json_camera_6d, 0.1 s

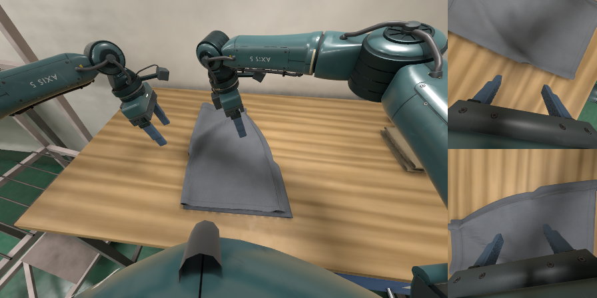R 45 -76 536, 31 64 70, 12 71 -69, 80. L -171 -53 516, 34 63 70, 12 71 -70, 80. Base. Head -5 46. Camera 1277, 0 -69 -72
{"right": {"position": [0.045, -0.076, 0.536], "rotation": [0.942, -0.301, -0.146, 0.119, 0.709, -0.695], "gripper": 0.080}, "left": {"position": [-0.171, -0.053, 0.516], "rotation": [0.935, -0.317, -0.162, 0.119, 0.708, -0.696], "gripper": 0.080}, "base": [0.000, 0.000, 0.000], "head": [-0.087, 0.804]}

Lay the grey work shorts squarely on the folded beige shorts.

{"right": {"position": [0.045, -0.076, 0.537], "rotation": [0.942, -0.302, -0.146, 0.119, 0.709, -0.695], "gripper": 0.080}, "left": {"position": [-0.171, -0.053, 0.517], "rotation": [0.935, -0.317, -0.162, 0.120, 0.708, -0.695], "gripper": 0.080}, "base": [0.004, 0.018, -0.102], "head": [-0.088, 0.805]}
